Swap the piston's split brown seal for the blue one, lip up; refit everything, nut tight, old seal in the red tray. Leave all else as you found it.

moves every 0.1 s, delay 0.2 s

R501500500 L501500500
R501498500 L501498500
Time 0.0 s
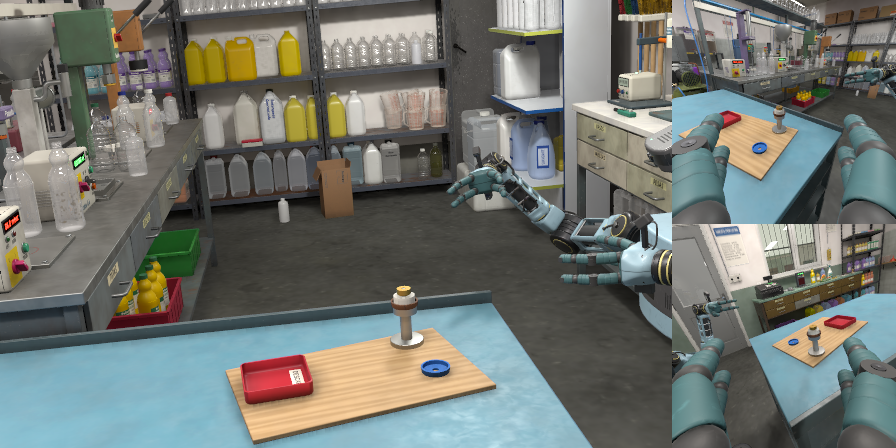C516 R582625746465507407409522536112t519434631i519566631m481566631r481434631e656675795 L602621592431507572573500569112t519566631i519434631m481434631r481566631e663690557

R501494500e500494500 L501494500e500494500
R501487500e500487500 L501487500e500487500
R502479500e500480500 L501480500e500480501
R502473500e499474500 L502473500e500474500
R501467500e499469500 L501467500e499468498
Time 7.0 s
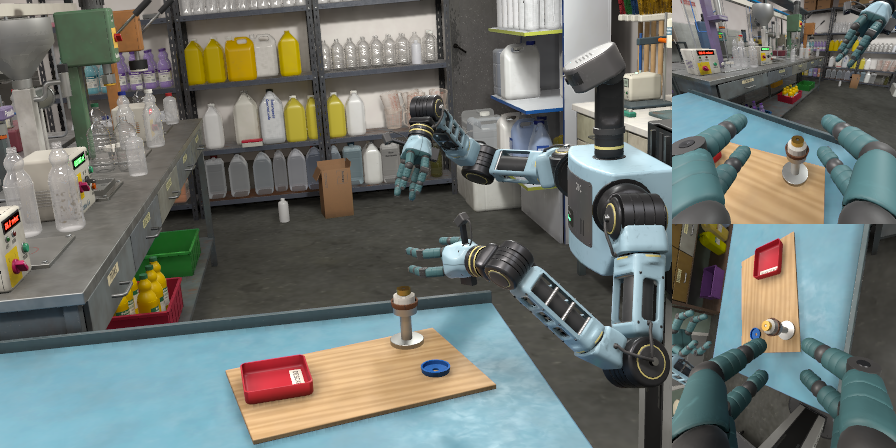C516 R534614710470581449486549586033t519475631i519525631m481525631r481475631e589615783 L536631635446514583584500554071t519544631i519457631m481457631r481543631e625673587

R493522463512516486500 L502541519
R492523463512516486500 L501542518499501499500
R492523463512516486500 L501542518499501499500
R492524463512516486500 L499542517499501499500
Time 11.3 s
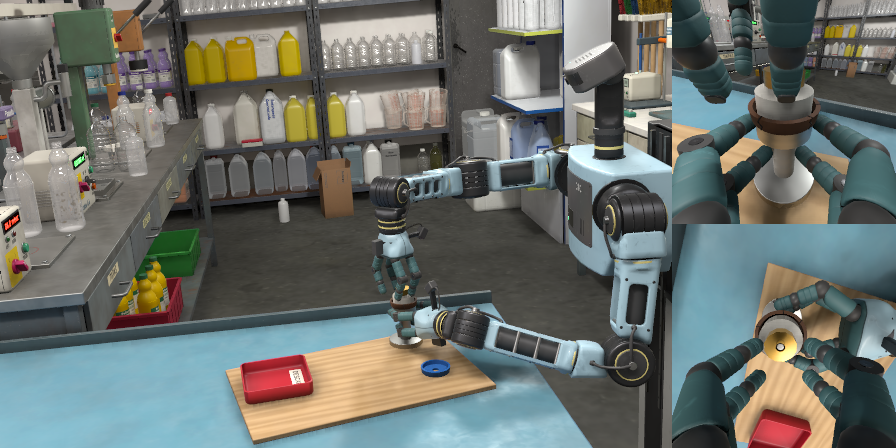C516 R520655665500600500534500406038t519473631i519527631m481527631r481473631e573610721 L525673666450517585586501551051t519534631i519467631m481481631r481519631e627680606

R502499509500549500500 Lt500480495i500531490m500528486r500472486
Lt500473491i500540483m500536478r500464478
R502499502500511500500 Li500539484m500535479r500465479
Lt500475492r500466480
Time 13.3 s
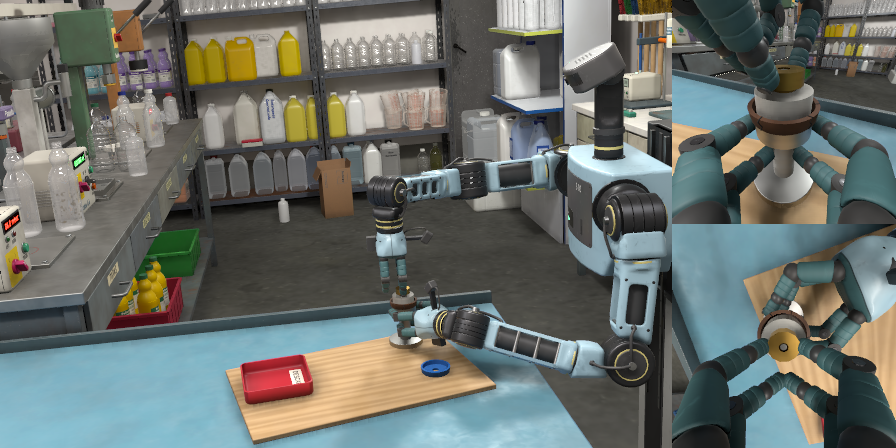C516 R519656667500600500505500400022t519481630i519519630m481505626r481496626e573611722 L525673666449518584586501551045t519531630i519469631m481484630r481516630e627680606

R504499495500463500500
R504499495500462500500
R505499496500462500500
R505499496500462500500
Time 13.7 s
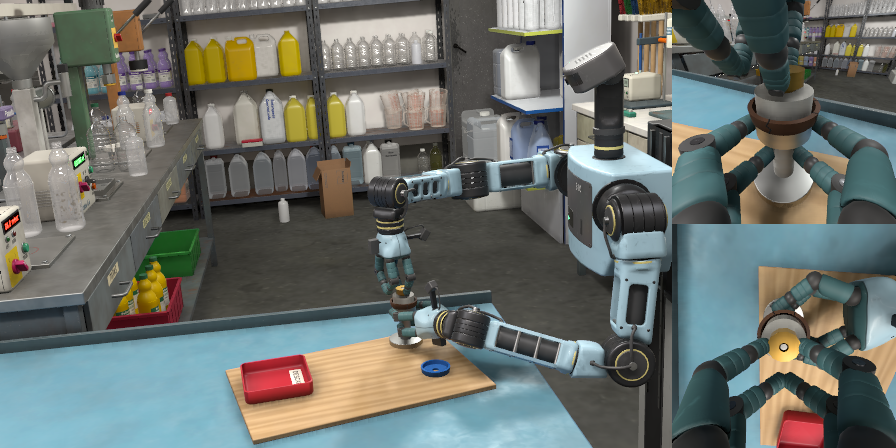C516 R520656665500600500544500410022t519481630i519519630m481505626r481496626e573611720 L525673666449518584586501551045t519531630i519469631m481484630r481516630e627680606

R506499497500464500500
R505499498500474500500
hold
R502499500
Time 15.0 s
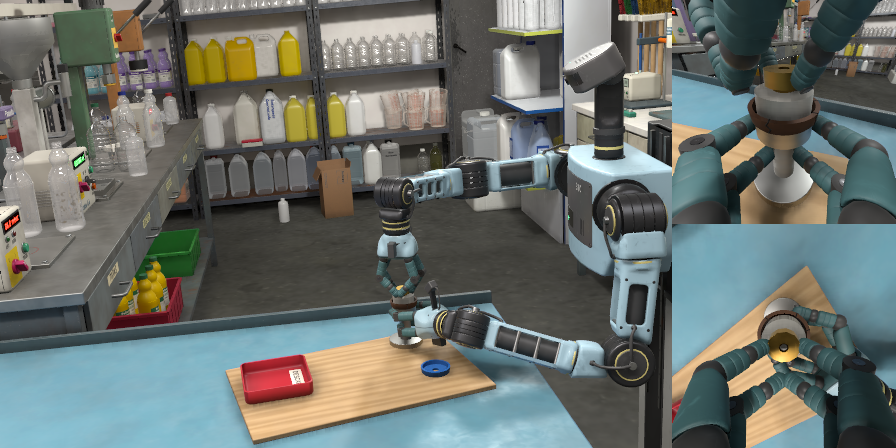C516 R524656663500600500599500483023t518480630i519519630m481506627r481495626e573610721 L525673666450518584586501551045t519531630i519469631m481484630r481516630e627680606

R512499506500428500500t500513496i501479492m500492497r500507497
R510499508500428500500i501480493m500493497
R508499509500429500500t500513496i501481493r500507497
R507499511500429500500i501481493m500494497r500507497
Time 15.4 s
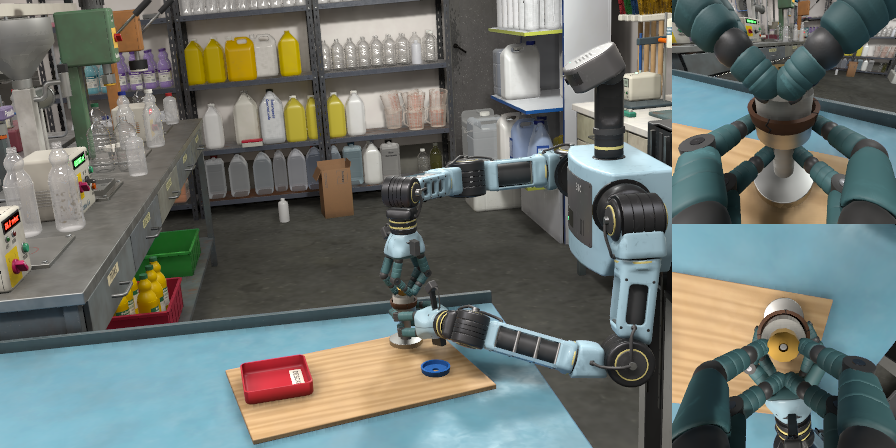C516 R527656664500600500579500561023t518480630i519519630m481506627r481494627e572610726 L525673666450518584586501551045t519531630i519469631m481484630r481516630e627680606

R505499512500429500500t500512496i501481493r500506497
R503499512500428499500
R500499512500428499500
R498499512500428500500
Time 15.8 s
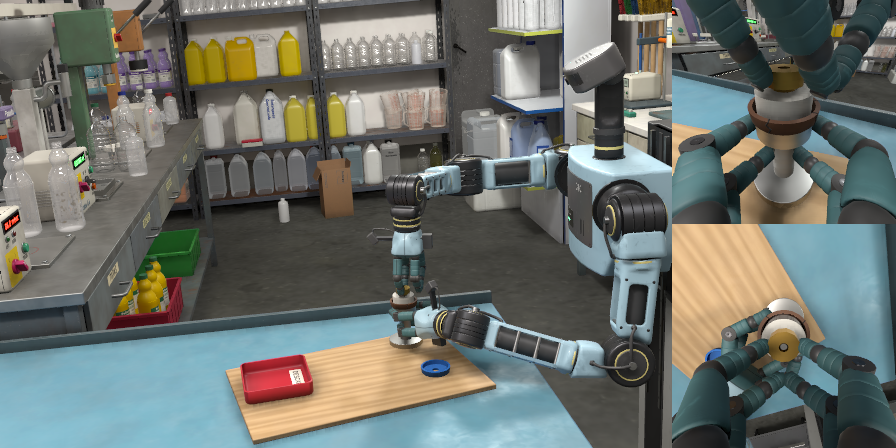C516 R529656667500600500510500599024t518480631i519520631m481506627r481494627e571610731 L525673666450518584586501551045t519531630i519469631m481484630r481516630e627680606

R496499511500428500500
R494499509500428500500
R492499507500428500500
R491499506500428500500 Lm500538475r500463477
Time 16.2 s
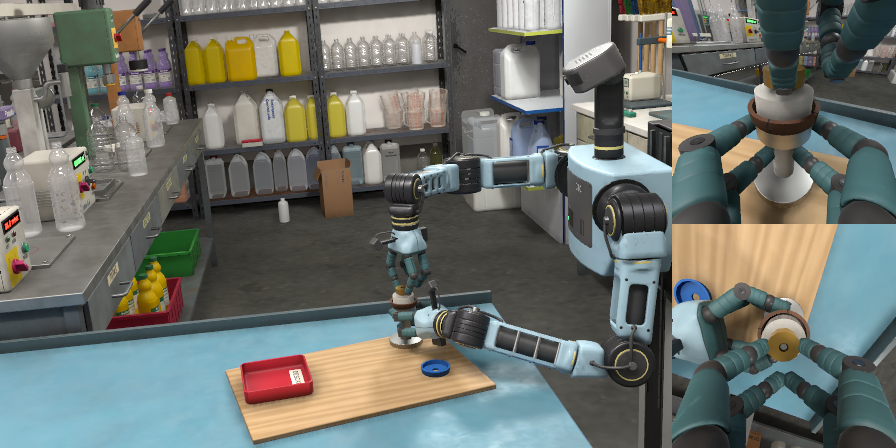C516 R528656670500600500434500575024t518480630i519520631m481506627r481494627e571610733 L525673666450518584586501551045t519531630i519469631m481484630r481516630e627680606

R491499503500428500500m500495498
R490499501500428500500
R490499499500428500500
R491499497500432500500t500509498i500486495m500496498r500504498
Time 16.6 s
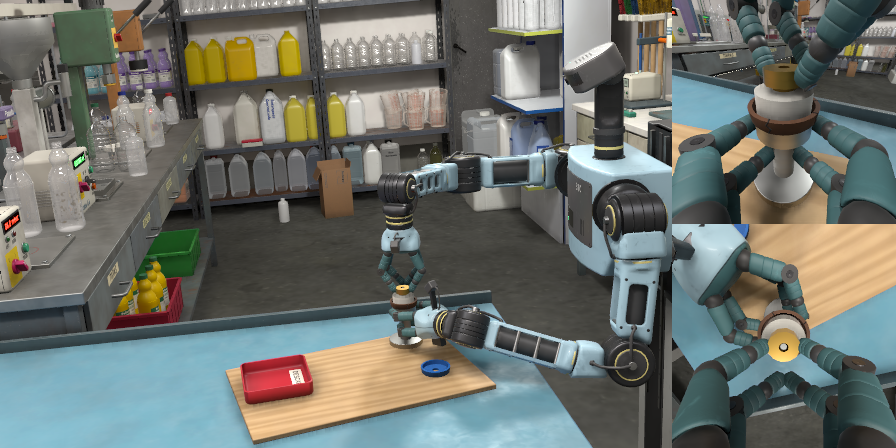C516 R524655672500600500400500503024t518480630i519520631m481506627r481494627e571609731 L525673666450518584586501551045t519531630i519469631m481484630r481516630e627680606

R495499498500451500500t500503499i500495498m500499499r500501499
R498499499500472500500t500499500i500501500m500501500r500499500
R500500500t500497500i500503500m500503500r500497500
Rt500495500i500505500m500505500r500495500
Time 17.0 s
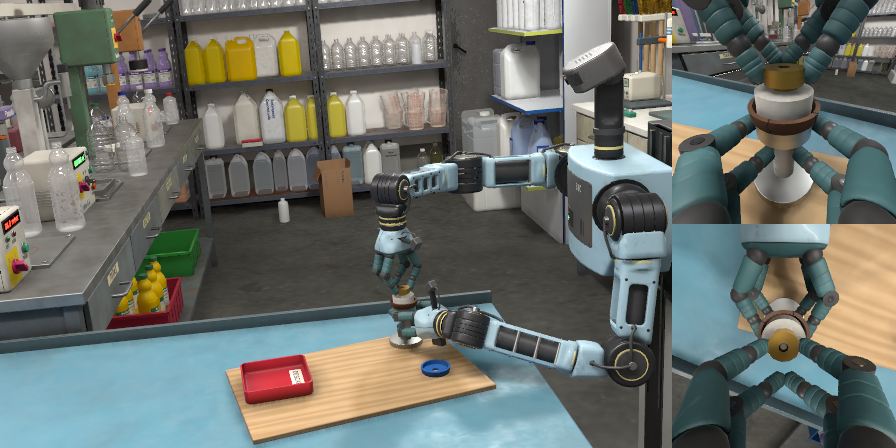C516 R521655671500600500421501438025t518479631i519521631m481507627r481494627e572609728 L525673666450518584586501551045t519531630i519469631m481484630r481516630e627680606

Rt500493500i500506500m500513502r500486502
Rt500497500i500504500m500514503r500485503
Ri500501500m500512503r500487503
Rt500502500i500499500m500508502
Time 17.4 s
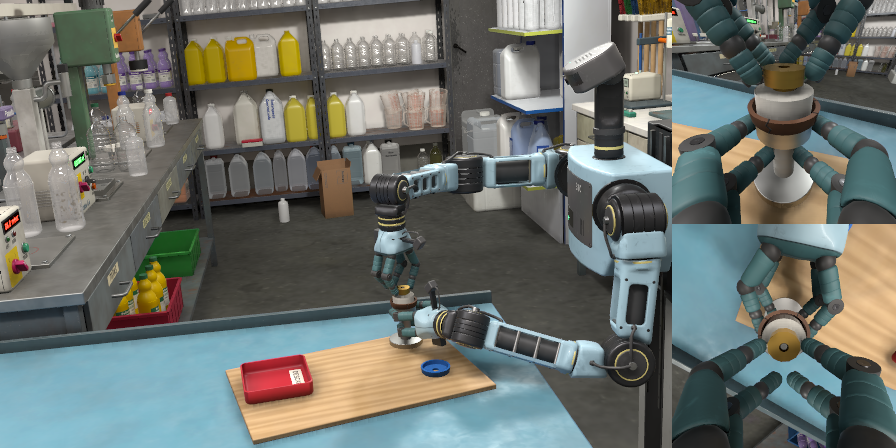C516 R521656671500600500425501434036t518473631i519526631m481515628r481485628e572609728 L525673666450518584586501551045t519531630i519469631m481484630r481516630e627680606

Rt500501500r500496501
R502499501499501500500
R503500502499514500500r500498500
R506500504500536500500
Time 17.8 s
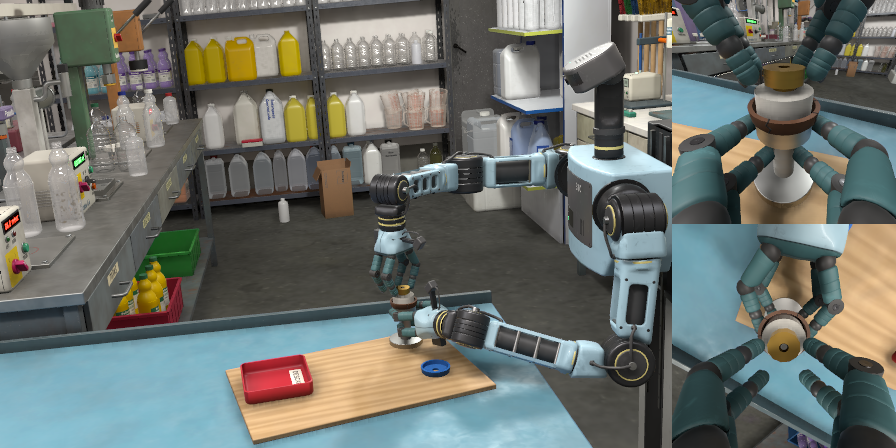C516 R521656671500600500425501434036t518474631i519526631m481524631r481476631e572609728 L525673666450518584586501551045t519531630i519469631m481484630r481516630e627680606

R509500504500555500500m500501500
R512499504500566500500e498506510
R513499502500571500500 Li500544478r500464478
R513499500500573500500
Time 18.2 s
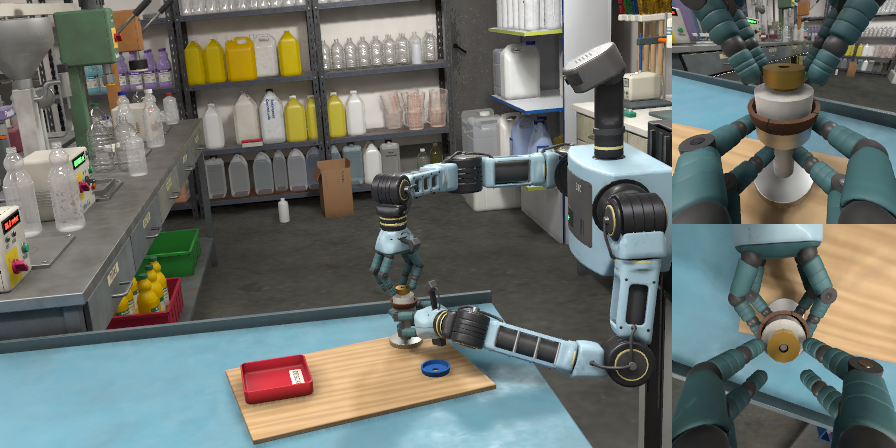C516 R523656672500600500405500469035t518474631i519526631m481525631r481474631e571609731 L525673666450518584586501551045t519531630i519469631m481484630r481516630e627680606

R512500497500573500500
R511500495500573500500
R509500493500573500500
R508499491500573500500
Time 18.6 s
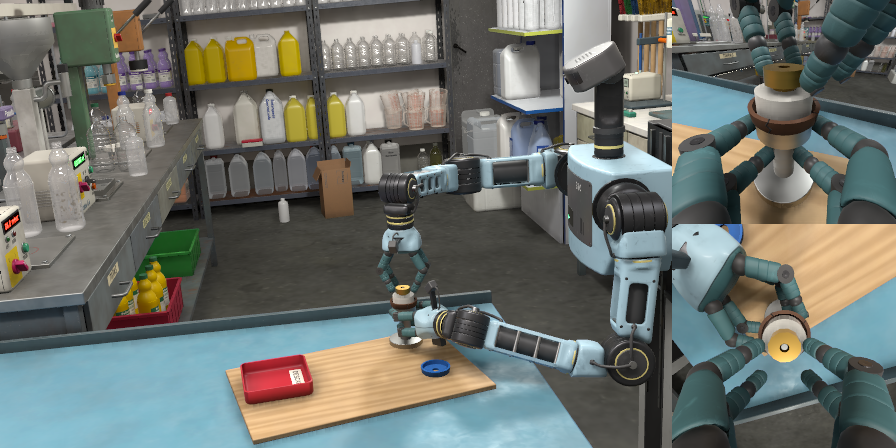C516 R527656671500600500413500549035t518474631i519526631m481526631r481474631e571611733 L525673666450518584586501551045t519531630i519469631m481484630r481516630e627679606

R506499490500573500500
R504499490500573500500
R501499490500573500500
R499499490500573500500
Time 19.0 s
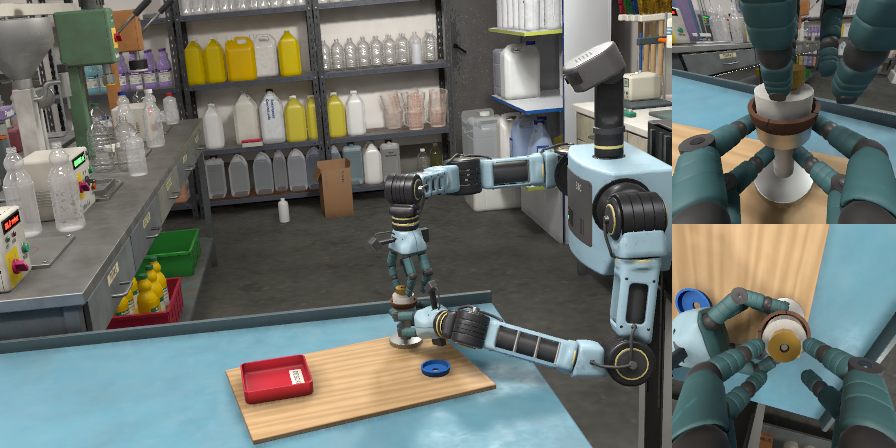C516 R529656668500600500478500598035t518474631i519526631m481526631r481474631e571611731 L525673666450518584586501551045t519531630i519469631m481484630r481516630e627679606

R497499490500573500500
R495500491500573500500
R493500493500573500500
R491500495500573500500
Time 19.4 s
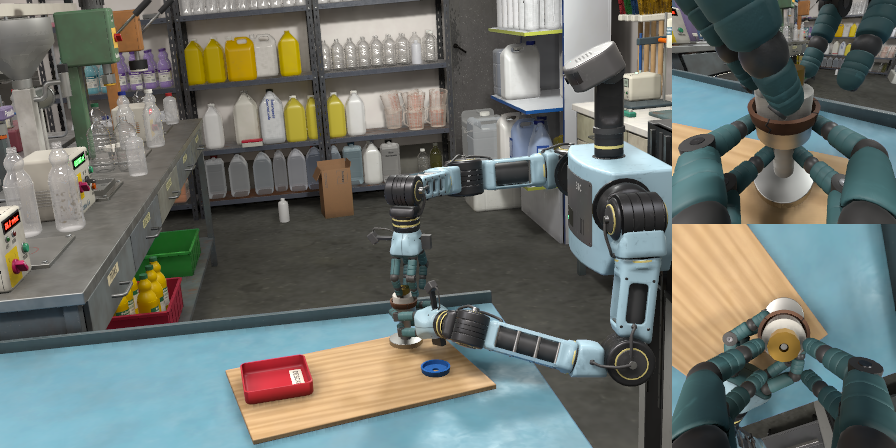C516 R528656665500600500558500582035t518474631i519526631m481526631r481474631e572611726 L525673666450518584586501551045t519531630i519469631m481484630r481516630e627679606

R491499497500572501500
R490499500500572501500
R490499502500572500500
R491499505500573500500
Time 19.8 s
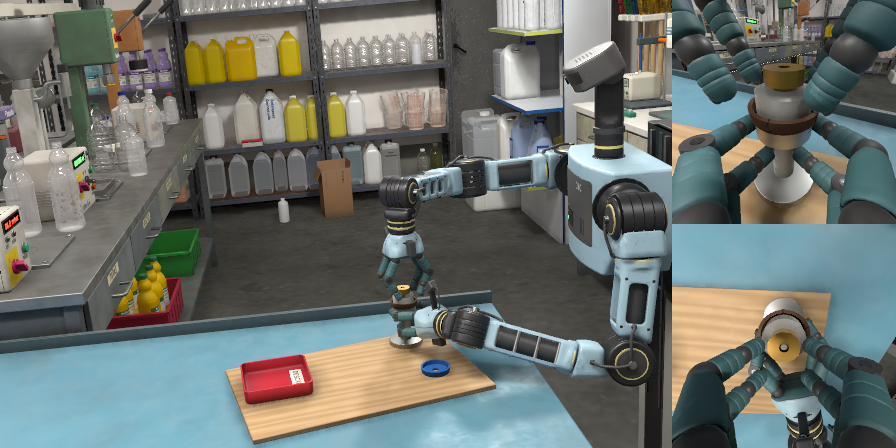C516 R525656663500600500599500512035t518474631i519526631m481526631r481474631e573610722 L525673666450518584586501551045t519531630i519469631m481484630r481516630e627679606

R492499506500573500500
R493499509500573500500
R494499510500573500500e500503501
R496500512500573500500e498504504
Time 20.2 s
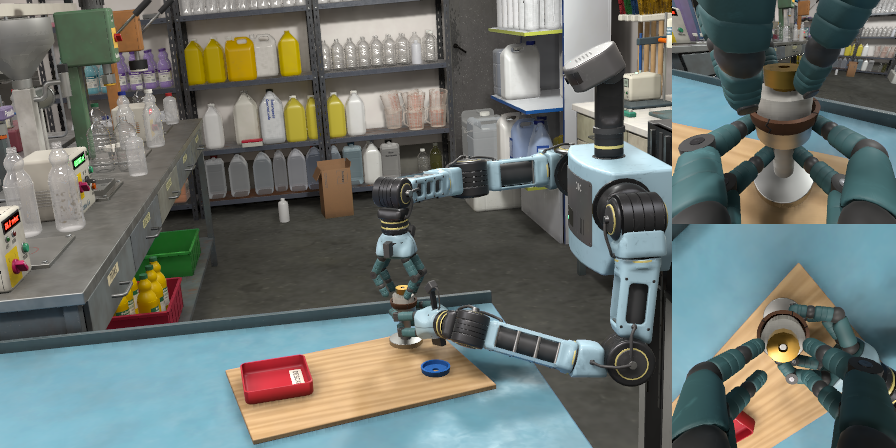C516 R521656664500600500576500434035t518474631i519526631m481526631r481474631e573610720 L525673666450518584586501551045t519531630i519469631m481484630r481516630e627679606

R499500512500573500500t500510500i500490500m500490500r500510500e498505509
R502500512500573500500t500503499i500495499m500495499r500505499e497507511
R503499510500560500500t500503500i500497500m500497500r500503500e498505510
R503499507500538500500t500499500i500501500m500496500r500504500
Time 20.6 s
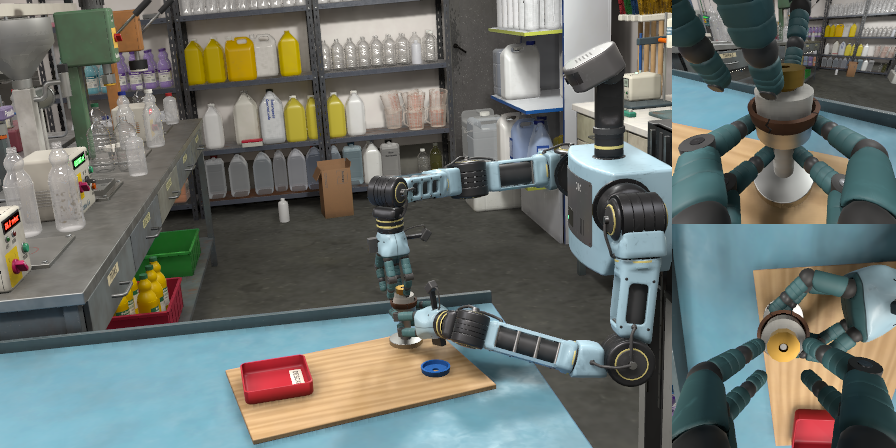C516 R520656667500600500502500400028t518478631i519522631m481522631r481478631e572611723 L525673666450518584586501551045t519531630i519469631m481484630r481516630e627680606

R501499502500505500500
R500499496500471500500
R500499492500446500500t500502500i500497500r500501500
R502499490500434500500t500506499i500491498m500494498r500506498
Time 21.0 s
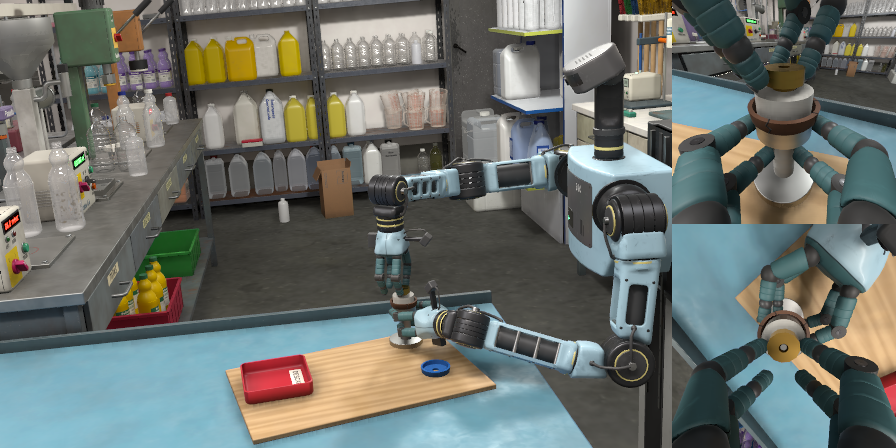C516 R520656669500600500467500406029t518477631i519522631m481518631r481482631e572612724 L525673666450518584586501551045t519531630i519469631m481484630r481516630e627680606

R504499490500429500500t500509497i500486496m500489496r500511496
R506500490500428501500t500509497i500486496 Lt500471489m500538476r500464479
R507499491500427501500t500510497i500486496m500492497r500508497
R509499493500427500500
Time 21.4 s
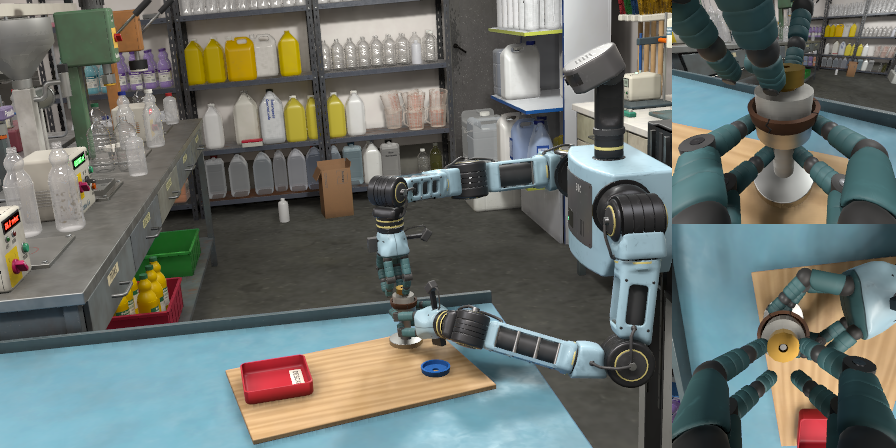C516 R520656666500600500538500408025t518479631i519520631m481511629r481489629e573610720 L525673666450518584586501551045t519531630i519469631m481484630r481516630e627680606

R511499495500427500500
R512499497500427500500i500486495
R512499499500427500500
R513499501500427500500
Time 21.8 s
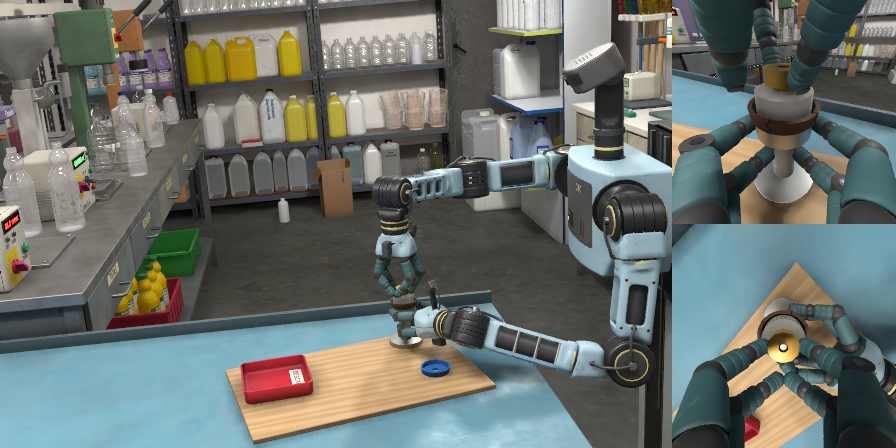C516 R523655663500600500594500466024t518479631i519520631m481507627r481493627e573610721 L525673666450518584586501551045t519530630i519469631m481484630r481516630e627680606

R513499504500427500500
R512499506500427500500
R510499508500427500500
R508499510500427500500
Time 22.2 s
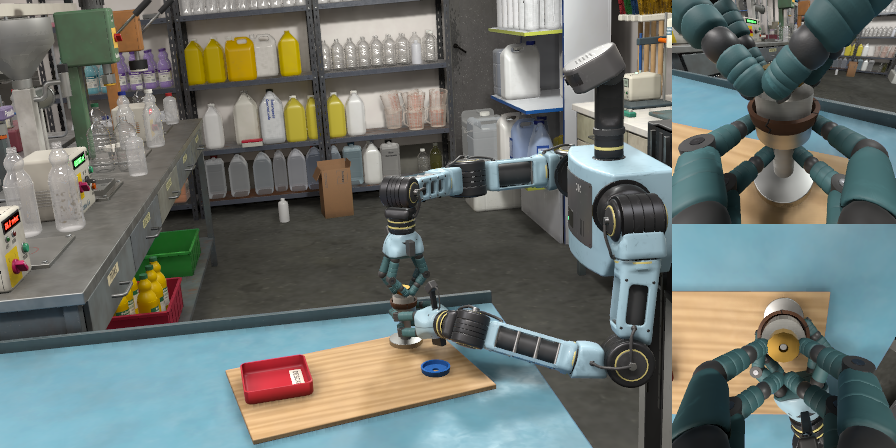C516 R527655663500600500588500547024t518479631i519520631m481507627r481493627e572610725 L525673666450518584586501551045t519530630i519469631m481484630r481516630e627680606

R506499511500427500500
R504499512500427500500
R502499512500427499500
R500499512500427499500
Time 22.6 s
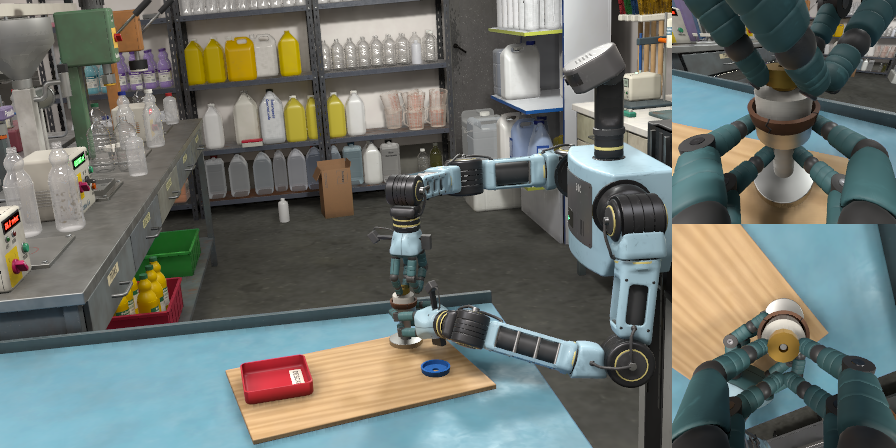C516 R529655666500600500524500597024t518479631i519520631m481507627r481493627e571610730 L525673666450518584586501551045t519530630i519469631m481484630r481516630e627680606

R498499511500427500500
R495499510500427500500
R493498509500426500500
R492498507500426500500
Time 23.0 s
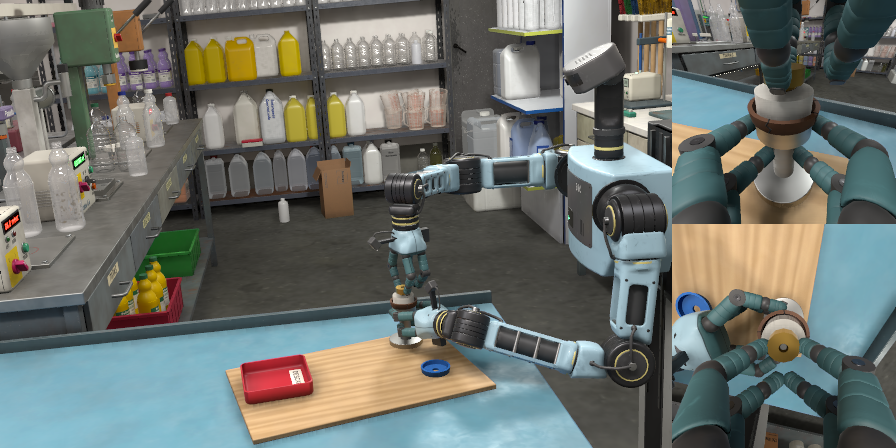C516 R528655670500600500444500583024t518480631i519520631m481507627r481493627e571610733 L525673666450518584586501551045t519531630i519469631m481484630r481516630e627680606

R491498505500427500500
R490498502500427500500
R490497500500427500500
R491497498500427500500
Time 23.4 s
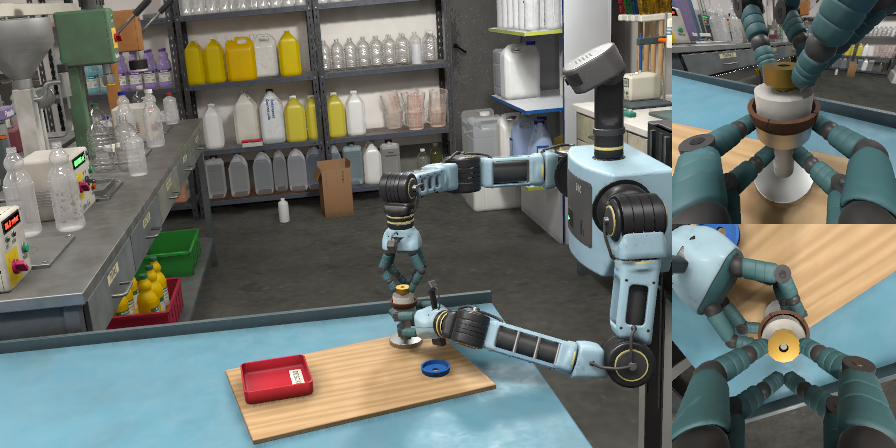C516 R525655672500600500401500513024t518480631i519520631m481507627r481493627e571609732 L525673666450518584586501551045t519531630i519469631m481484630r481516630e627680606

R493497497500439500500
R496497498500461500500
Li500544477r500465480
R501496501
